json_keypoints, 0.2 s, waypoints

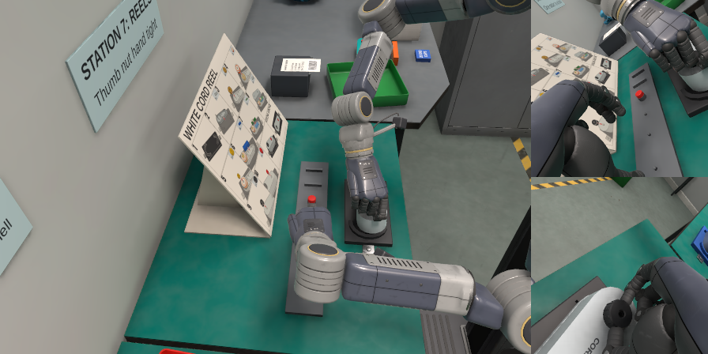R 334 27 59, 0 1 -100, -32 95 1, 13, tips 17 26 107, 18 65 107, 6 44 63, -10 41 57, -22 41 51. L 451 165 122, 4 -34 -94, -9 94 -34, 65, tips 15 -7 125, 24 -87 126, 7 -86 125, -10 -40 66, -21 -39 60. Base. Camera 459 691 794, 12 -72 -69, -99 -11 -6
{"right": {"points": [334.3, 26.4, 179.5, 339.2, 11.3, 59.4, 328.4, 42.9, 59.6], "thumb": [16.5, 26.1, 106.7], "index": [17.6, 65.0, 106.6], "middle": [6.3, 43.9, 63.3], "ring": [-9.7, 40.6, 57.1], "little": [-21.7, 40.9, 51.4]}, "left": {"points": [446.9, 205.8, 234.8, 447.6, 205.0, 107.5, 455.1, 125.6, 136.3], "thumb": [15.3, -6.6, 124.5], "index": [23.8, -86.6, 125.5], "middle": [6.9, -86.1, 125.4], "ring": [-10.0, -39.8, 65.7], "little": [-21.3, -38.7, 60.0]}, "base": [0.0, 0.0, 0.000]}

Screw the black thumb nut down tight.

{"right": {"points": [335.0, 26.8, 176.0, 336.6, 17.3, 56.0, 333.4, 37.2, 56.1], "thumb": [18.6, 39.8, 101.1], "index": [20.2, 49.7, 99.3], "middle": [6.3, 44.8, 62.4], "ring": [-9.8, 40.8, 57.0], "little": [-21.3, 40.9, 51.1]}, "left": {"points": [447.1, 206.2, 234.7, 447.7, 205.4, 107.4, 455.3, 125.9, 136.2], "thumb": [15.4, -6.9, 124.5], "index": [23.8, -86.2, 125.5], "middle": [6.9, -86.3, 125.4], "ring": [-10.1, -39.9, 65.1], "little": [-21.0, -38.6, 59.9]}, "base": [0.1, -0.1, 0.000]}
